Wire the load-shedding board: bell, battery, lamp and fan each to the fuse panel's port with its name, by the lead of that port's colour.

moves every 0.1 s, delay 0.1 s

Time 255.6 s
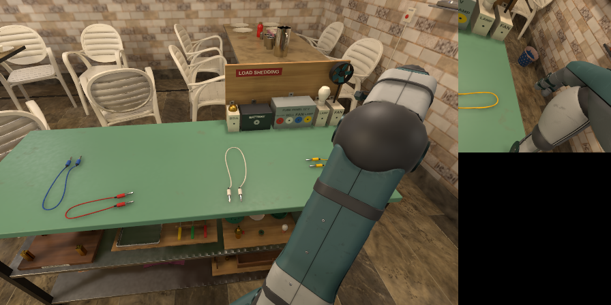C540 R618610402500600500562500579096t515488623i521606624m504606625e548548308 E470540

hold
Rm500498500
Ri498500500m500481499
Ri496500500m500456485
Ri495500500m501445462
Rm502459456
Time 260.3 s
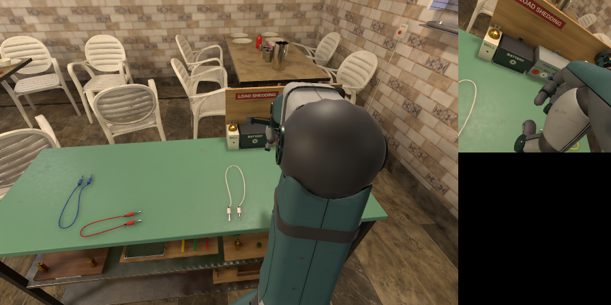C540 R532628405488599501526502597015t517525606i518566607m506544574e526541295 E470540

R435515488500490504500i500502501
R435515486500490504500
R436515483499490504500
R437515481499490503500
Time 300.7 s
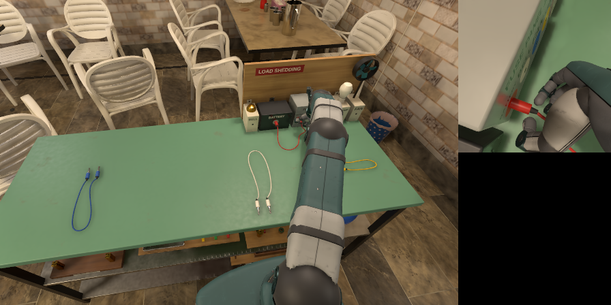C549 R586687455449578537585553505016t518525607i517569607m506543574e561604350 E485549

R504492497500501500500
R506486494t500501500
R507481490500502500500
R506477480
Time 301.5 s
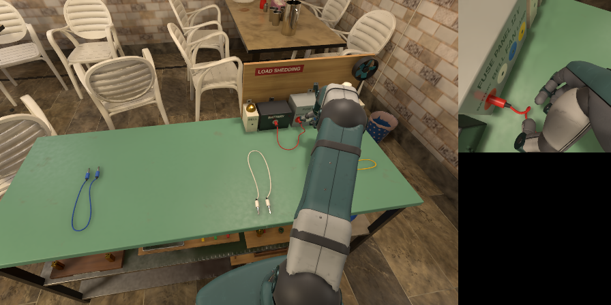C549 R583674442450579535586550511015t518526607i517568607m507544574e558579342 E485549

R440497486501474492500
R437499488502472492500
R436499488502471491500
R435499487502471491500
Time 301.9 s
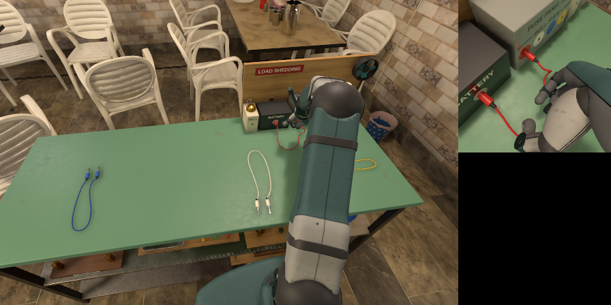C549 R559673435449585517580539545015t518526607i517568607m507544574e547569337 E485549

R434499487502471491500
R434499488503471491500
R434500488503471491500
R433500487503470491500
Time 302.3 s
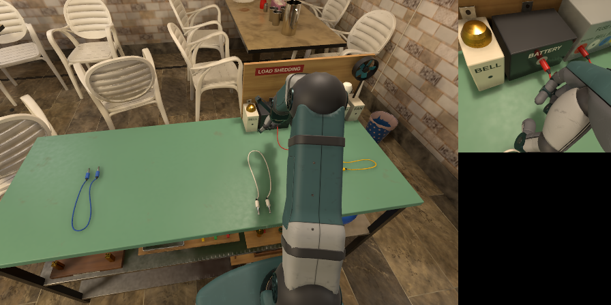C549 R532673429458591500558527577015t518526607i517568607m507544574e536564334 E485549

R433500486504470491500
R433500486505470491500
R433501486505470491500
R432502485506470491500
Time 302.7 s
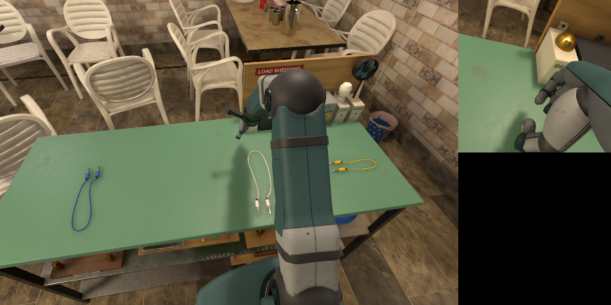C549 R509673423472596491527516595015t518526607i517568607m507544574e528563332 E485549

R432502485506471491500
R433502484507471491500
R433502484507471491500
R433503484508471491500
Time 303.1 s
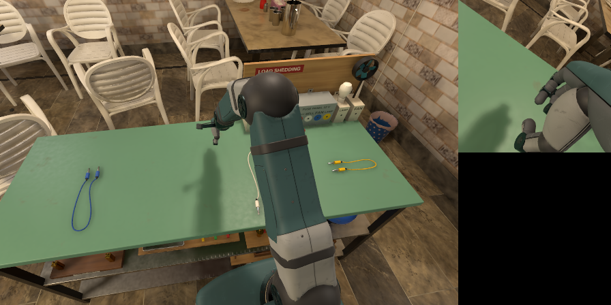C549 R479675416492599493480505598015t518526607i517568607m507544574e513563329 E485549

R433503483508472492500
R433504483509472492500
R434504482509472492500
R434504482510473492500
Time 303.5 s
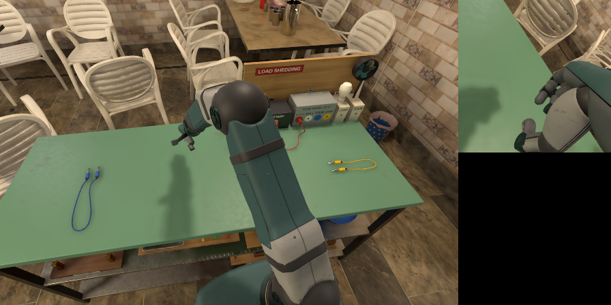C549 R455676411504600503446500584015t518526607i517568607m507544574e504566328 E485549

R435505482510473492500
R435505482511474493500
R436505482511474493500
R436506482512474493500
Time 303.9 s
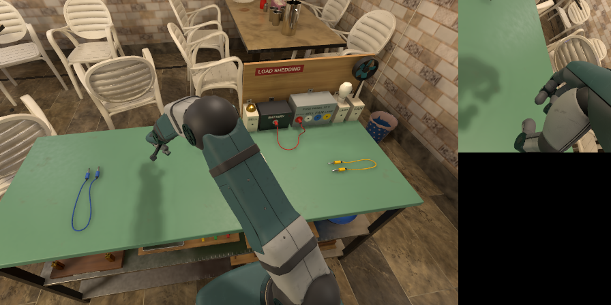C549 R429678404512597521417498556015t518526607i517568607m507544574e492572325 E485549

R436507481512475493500
R437507482513476494500
R437507482513477495500
R438507482513477495500
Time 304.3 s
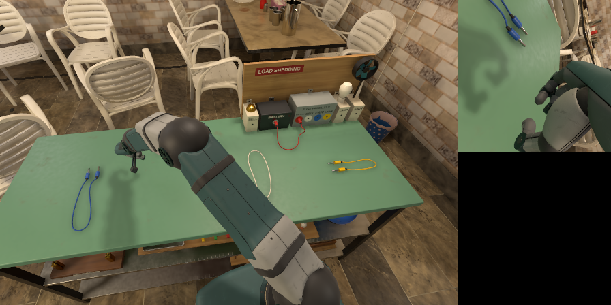C549 R399680397509589545402501517015t518526607i517568607m507544574e477586322 E485549

R439507482514478495500
R443507483513480495500
R449507485512482496500
R463505490509488498500
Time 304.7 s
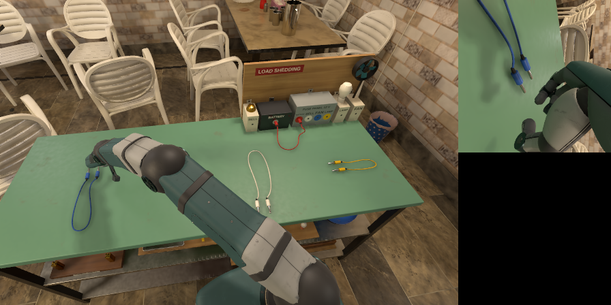C549 R374683390499578562401509487015t518526607i517568607m507544574e467603318 E485549

R478503494505493499500
R490501497
R497500498501499500500
hold
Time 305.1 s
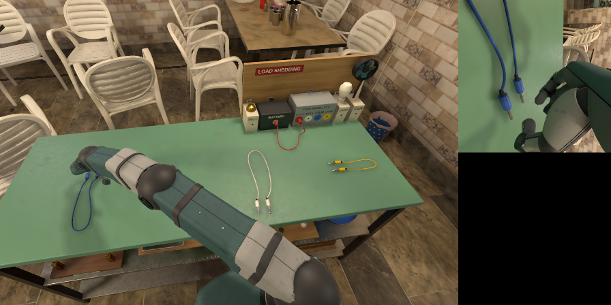C549 R365684388495574567403512479015t518526607i517568607m507544574e465609317 E485549

hold
hold
hold
R500505501i500499500
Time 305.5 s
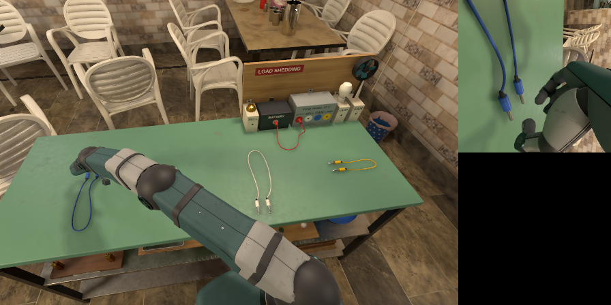C549 R365684388494574567403512478015t518526607i517568607m507544574e465609317 E485549

R499511501t500502499i501497499m500500498
R499517500t500501499i500499500m499500500
R499520500t500503499i500498500m500500498
R499519500t499500500i500500501m500500501
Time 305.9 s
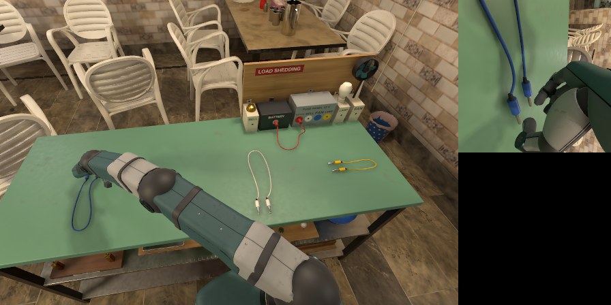C549 R365689388494574567403512478013t518527606i518567607m506544573e464613317 E485549

R500517500t500502500i500498500m500500499
R500512500t500500501i500499500m500500501
R501510500t500502500i500498500m500500499
Rm500500497
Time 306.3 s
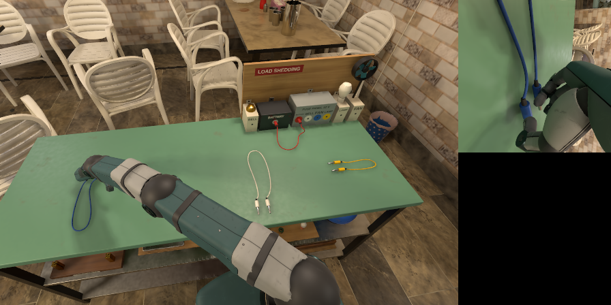C549 R363694388493574567403511479010t517529606i518563607m506543573e463619317 E485549

Rt500502499i500499500
R503510501t500502499i500499500m500500497
Rm500500497
Rt500502500i500499501m500500497
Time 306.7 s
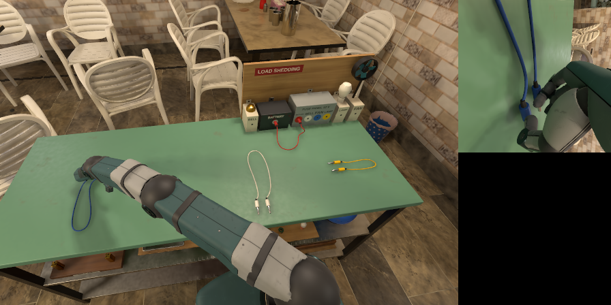C549 R363694388493574567403510479007t517531605i518561606m506544569e463619317 E485549

hold
Rm500501499
Rt501502500i500500501
Ri500500501
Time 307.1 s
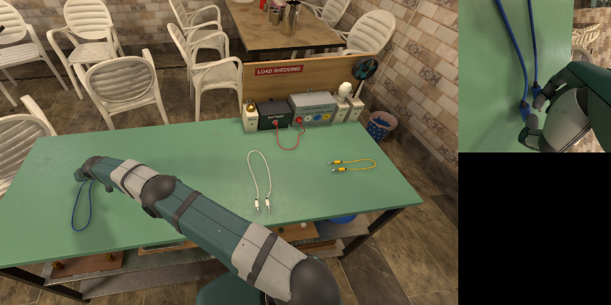C549 R363694388493574567403510479004t517533605i519558606m506544566e463619317 E485549

Rt501502500i500500501
Ri500500501
Rt500502500
Ri500500501
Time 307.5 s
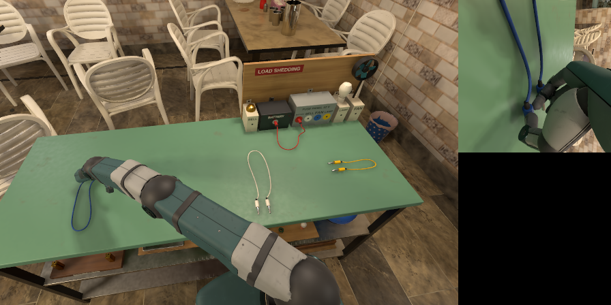C549 R364695388494574567403511479003t518534606i519558606m506544566e464619317 E485549

Rt500503499i500499500
Ri500498500
R502502503
hold
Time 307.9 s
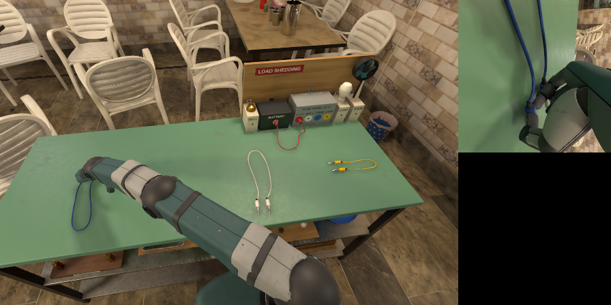C549 R364696388494574567403512478002t517534606i518558607m506544567e464620317 E485549

hold
R506502502500501501500
R511503503500503503500t501502500
R516503504499505505500i500498499
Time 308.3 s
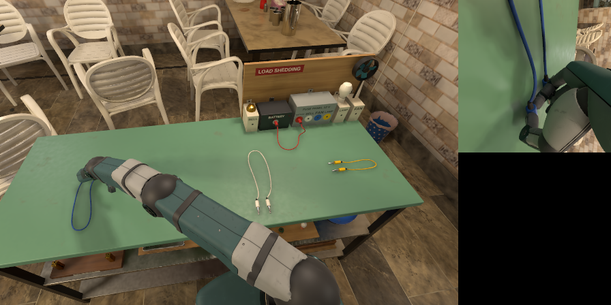C549 R366696389494574567403510480003t517534606i518559608m506544567e464616318 E485549

R518502504498506507500t500501500m500499501
R513502502499506509500i500498499m500499502
R507502501499505509500m500499503
R503502501499503505500i500499499
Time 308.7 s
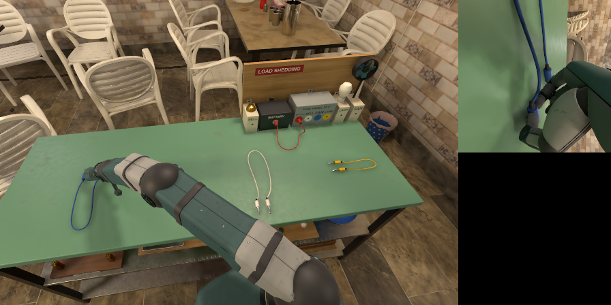C549 R371696390490574567401498488003t517534606i518559608m506543568e466609319 E485549

R502502501m500500502
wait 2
Rt501501500i501497499m500500501
Rt501505498i501493497
Rt502510496i502489495m500501498
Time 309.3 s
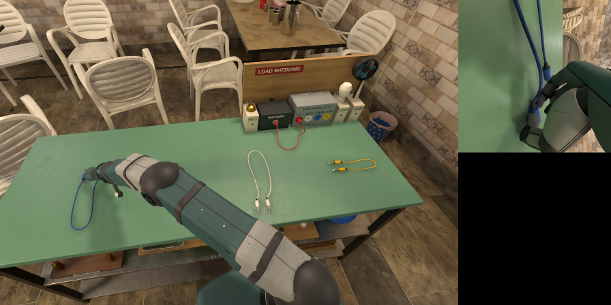C549 R371697390490574567401497489002t517534606i518560607m506543571e466609319 E485549

R501500500t502512494i502487493m500500497
R501497500m500500497
R502492501m500500497
R505483501t501509496i502491495m500500497
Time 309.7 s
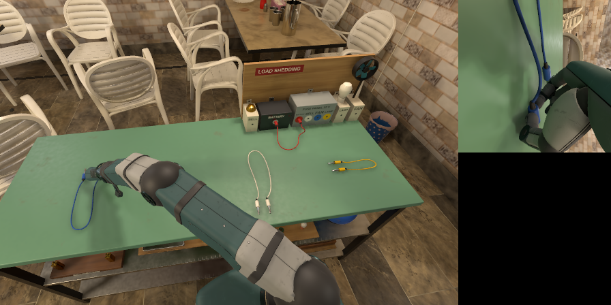C549 R371696390490574566401497489002t518534606i518559607m506543568e466608319 E485549

R509477500t501505498i502494497m500500497
R522476500502500498500i501494497m500500497
R537479499503499495500m500501498
R547482498504498494500t501506497i501493496
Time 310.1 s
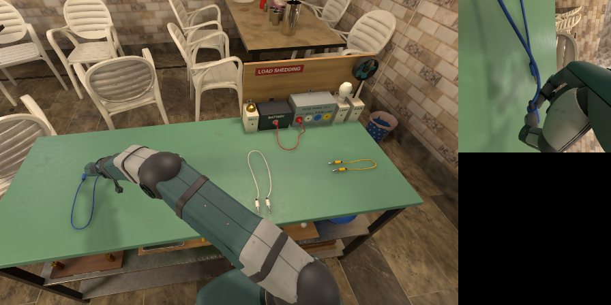C549 R378687390492573568401499489002t518534607i519559607m507544564e471593318 E485549

R552485498505498493500t500508497i501492496m500501499
R554488499505498492500t501509496i502491495
R555489499505499492500t500510495i502490494
R556489500505499492500t501512494i503489493
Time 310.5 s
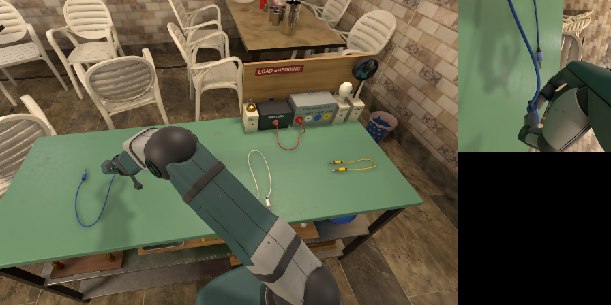C549 R400681389497568573401510486003t518534607i518558607m506545563e480576317 E485549

R556490499504499492500t501513493i503488492
R556492499504499492500
R556493500504500492500t501512494i497488492
R556494500504500492500t503511495
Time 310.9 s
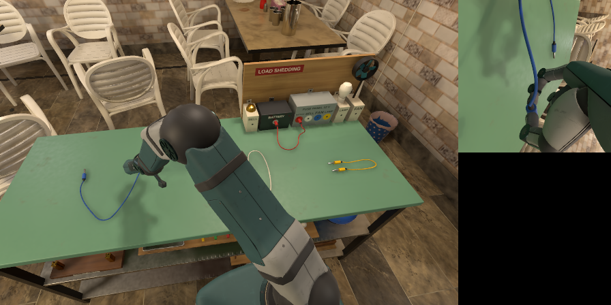C549 R423677388502563578403521486000t516536605i528556607m506545562e490565315 E485549

R556495500504500492500
R556495500503500492500
R557497500503501491500
R557498500503501492500t505510495i494488492
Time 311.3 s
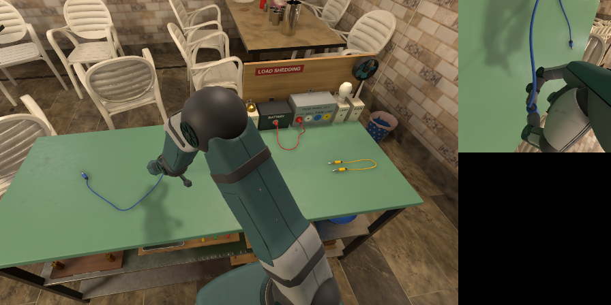C549 R446674387509558581406533487000t516537605i528556607m506545562e500557314 E485549

R557499500503501492500
R556500500502502492500
R557501501502502492500i502488492
R557501503502503491500
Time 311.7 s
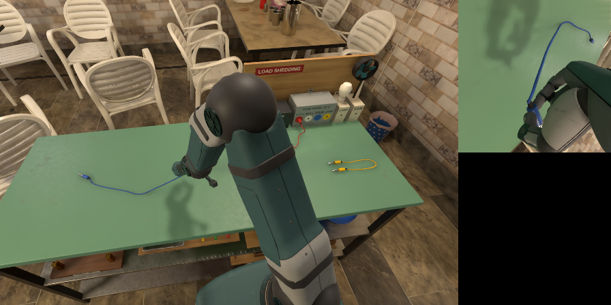C549 R469674387517553583410544491002t521534607i518557607m506545562e509552313 E485549

R556501506501503491500
R556501509501504492500
R556501513501505492500
R555500517500505492500
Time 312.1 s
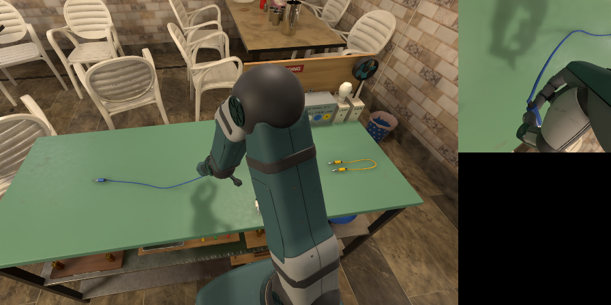C549 R492674389527548583416554496002t521534607i519557607m506545562e517551315 E485549

R554500520500505492500
R553500523500505492500
R552500524500505492500
R552500525499504492500
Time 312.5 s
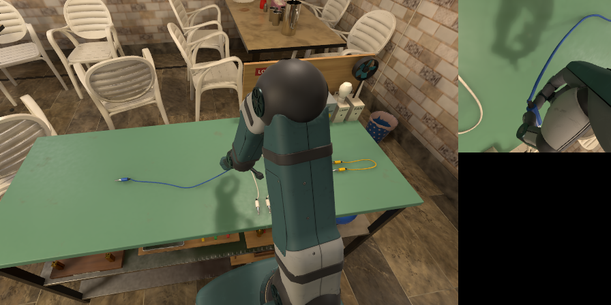C549 R511674396537545581422562501002t521534607i519557607m506545562e523551317 E485549

R552500525499504493500
R552499525498504493500
R551500524498503493500
R551500524498503493500
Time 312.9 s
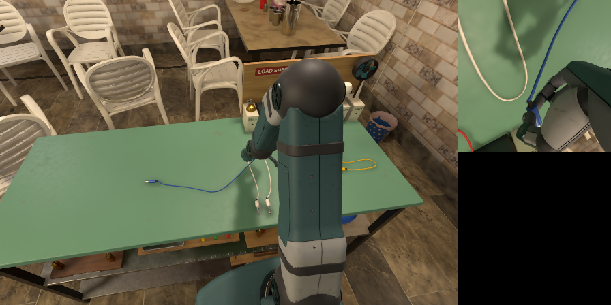C549 R535674408547542578430572504002t521534607i519557607m506545562e533554323 E485549

R552500524498502493500
R552499524497502493500
R551500524497502494500
R551500524497501494500
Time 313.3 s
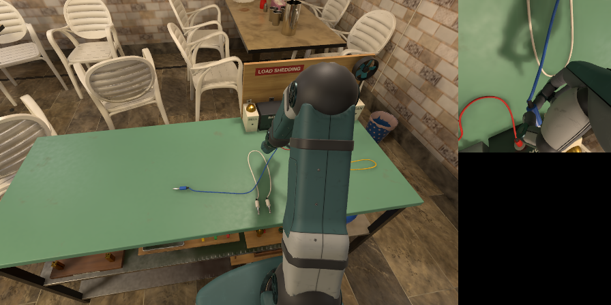C549 R557674418553540575438578503002t521534607i519557607m506545562e541559328 E485549

R551499524497500494500t499513494
R551499523497500494500
R551500523497500494500
R551500523497499495500t499512495i502490494
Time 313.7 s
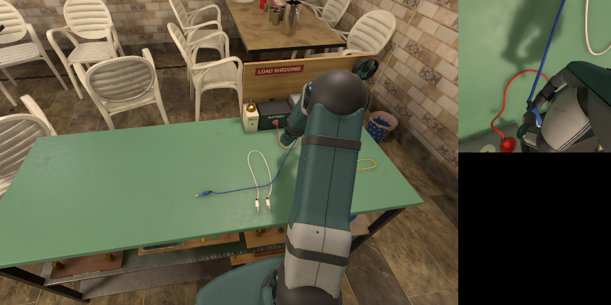C549 R575673427556539573444583499002t520534607i519557607m506545562e548564332 E485549

R550500523496499495500t499510495i502491494
R544504524497499496500t499511494i502490493
R536510526498499496500t499513494i502488493
R524515525499499498500
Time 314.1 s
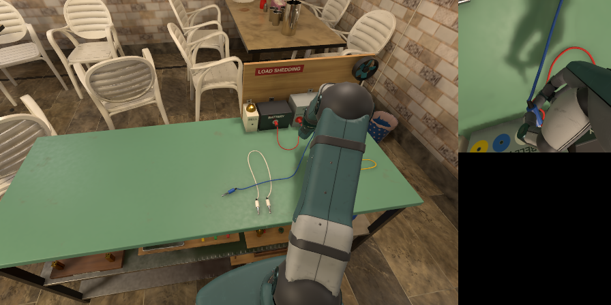C549 R595674438558539572450586494002t520534607i518558607m506545562e556573338 E485549

R513517522
R505514516500499499500i501488492
R502510511t500508496i499491494
Rt501505498i500494496
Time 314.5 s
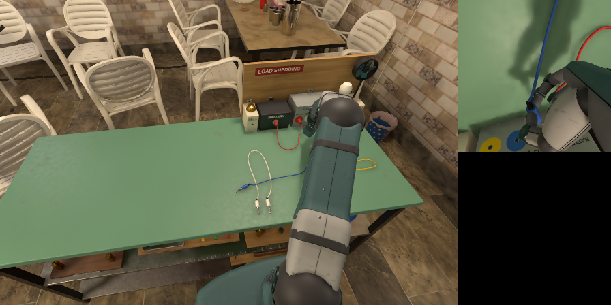C549 R602681448558538572452587492002t518534607i519558607m506545562e560587345 E485549

R500501502
hold
hold
hold
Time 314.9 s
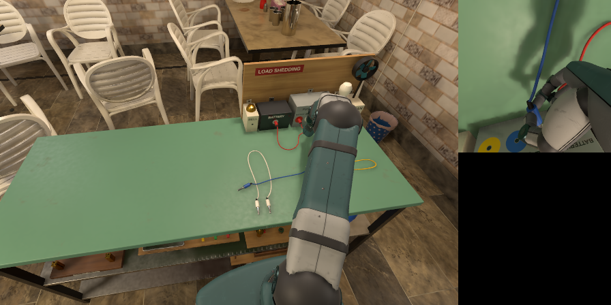C549 R603682449558538572452588492003t519534607i519558607m506545562e560588345 E485549

R506502502500499499500
R512505504499498498500
R517507506498498497500
R519507508498497497500
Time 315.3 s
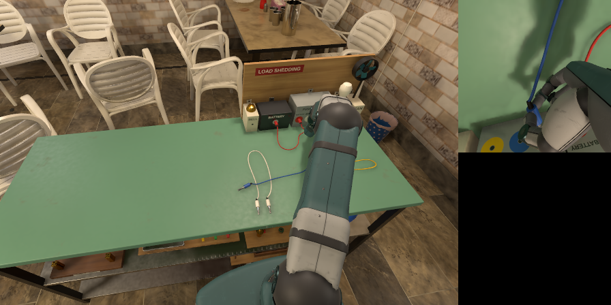C549 R605683449558538573454588491003t519534607i519558607m506545562e561590346 E485549

R520507509499497496500
R519507509499497497500
R512505509499498498500
R504502509
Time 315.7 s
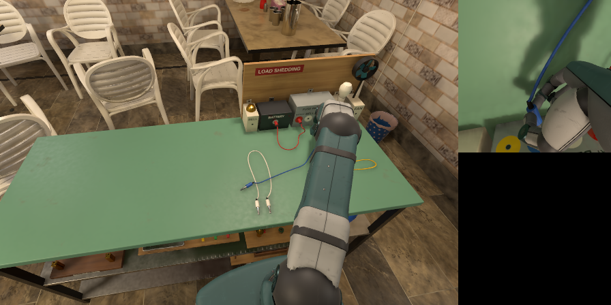C549 R613686453556537574458590487003t519534607i519558607m506545562e565598348 E485549

R500500508
R499499506
R499500504
R499500505500500500500
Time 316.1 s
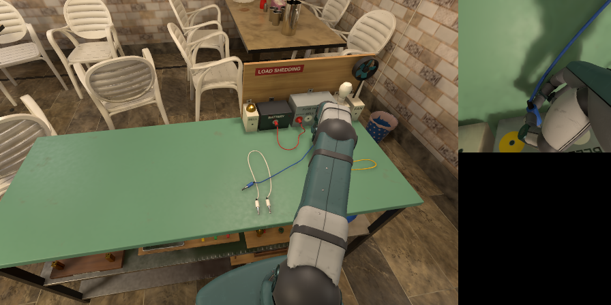C549 R614686457556537575459590486003t519534607i519558607m506545562e565603349 E485549

R499500505
R498499505
R494498504500500501500
R491496503
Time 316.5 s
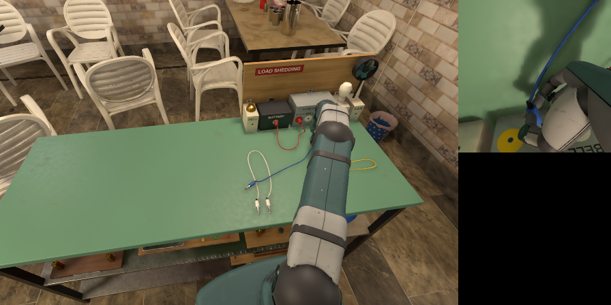C549 R613686459555537575459590486003t519534607i519558607m506545562e565606349 E485549

hold
R498499500
Rt499506497
hold
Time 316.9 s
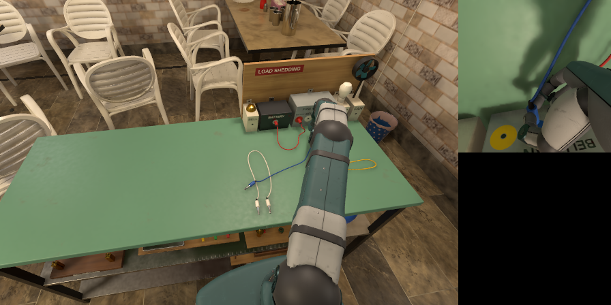C549 R611685459555537575458590486003t519534608i519558607m506545562e564605350 E485549

hold
R501500499
R503501497
R506502493
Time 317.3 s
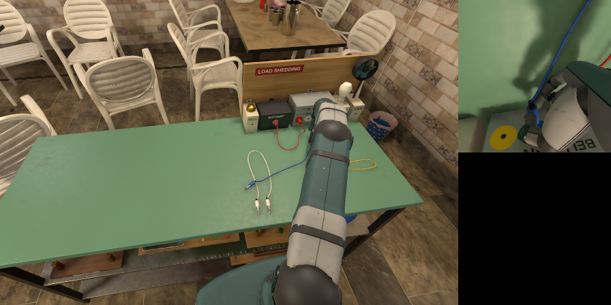C549 R611685459555537575458590486003t519534607i519558607m506545562e564605350 E485549

R506502490499501500500
R498500489497504504500
R488498488494507508500
R482497489493509509500
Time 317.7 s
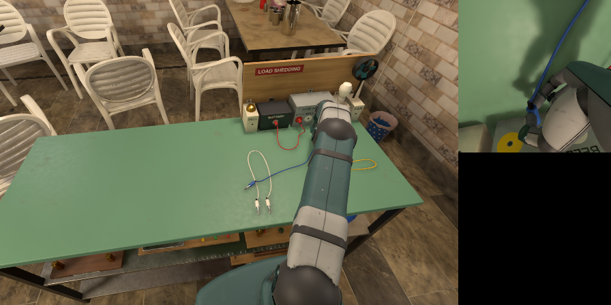C549 R612686455557542571454588485003t518534607i519558607m506545562e564601349 E485549

R482496491492510509500i501493496
R486498493493508507500i500494496
R491499496496505505500
R495500498498503502500i501494497
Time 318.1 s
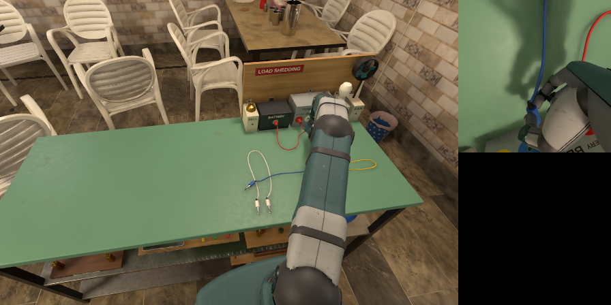C549 R605685451559555559443580483003t518534607i518558607m506545562e562600349 E485549

hold
hold
hold
R503500500501498498500
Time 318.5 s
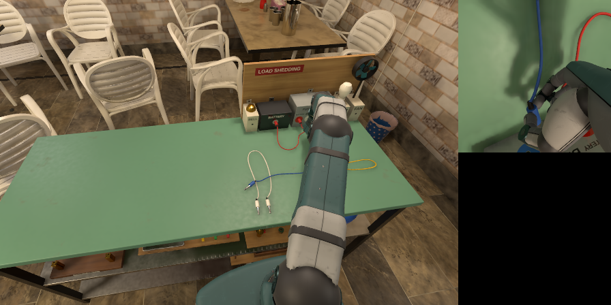C549 R604685450559556558441579483003t518534607i519558607m506545562e562601349 E485549

R507500500503496496500
R511501501506493494500
R513503501507491492500
R514503501507491491500
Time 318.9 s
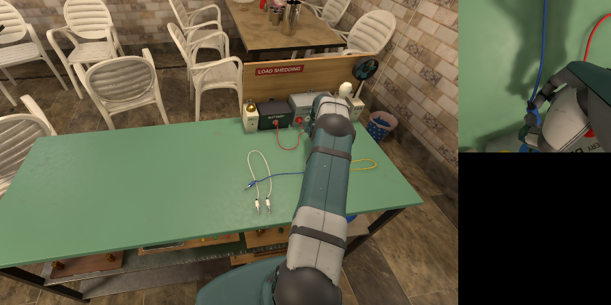C549 R607686451558550564446583484003t518534607i519558607m506545562e563599349 E485549

R515502501507491491500
R512502501506493492500
R508501501504495494500
R505501500502497497500
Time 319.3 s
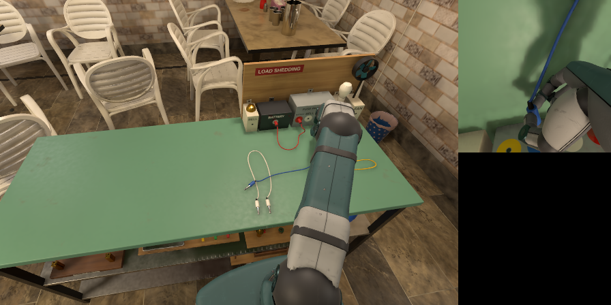C549 R613686452555536575459590486003t518534607i519558607m506545562e565597347 E485549

R502500500
hold
R500500500500500500500
hold
hold
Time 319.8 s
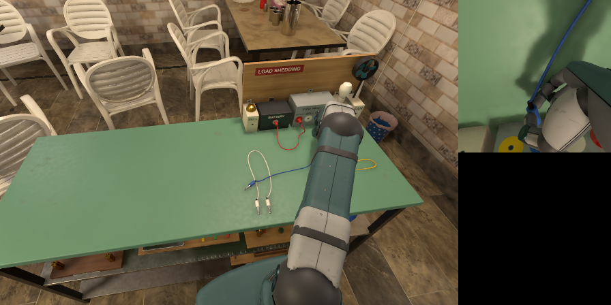C549 R614686452555533577462592487003t518534607i519558607m506545562e565597347 E485549

hold
R501500500
hold
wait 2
R498499503499503503500
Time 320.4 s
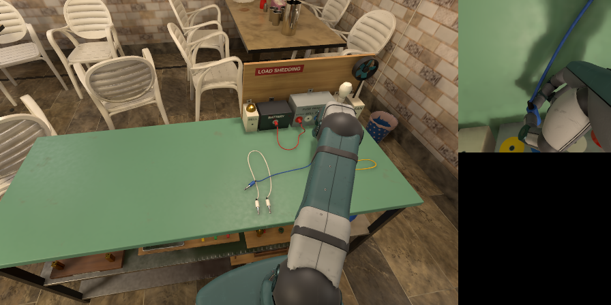C549 R614686452555533577462592487003t518534607i519558607m506545562e566597347 E485549

R497498505498505505500
R497498507498504504500
R498499508
R498499509500500501500
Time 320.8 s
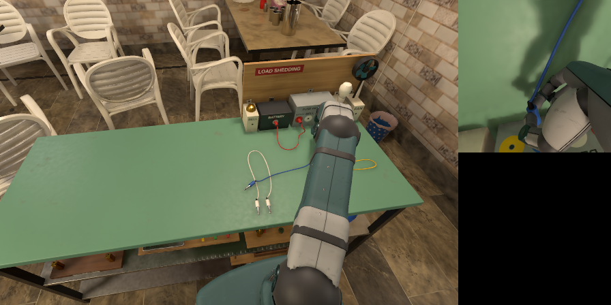C549 R613686454557538573457589487003t518534607i519558607m506545562e565600348 E485549

R498500509
R498500509
R498500507
R497498505
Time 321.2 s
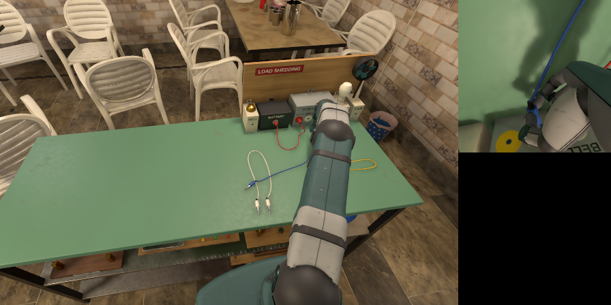C549 R612686458556538573456589487003t518534607i519558607m506545562e565604349 E485549

R496498503500500501500
R497498502
hold
hold
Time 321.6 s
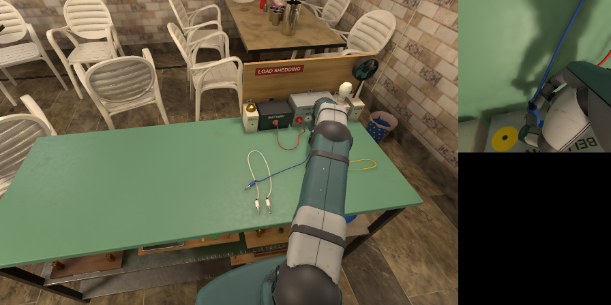C549 R611685459556539573456589487003t518534607i519558607m506545562e564606350 E485549

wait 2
Rt500509495i501491495m500500501
R499500501t501513493i502488493
R499500503
R499500505
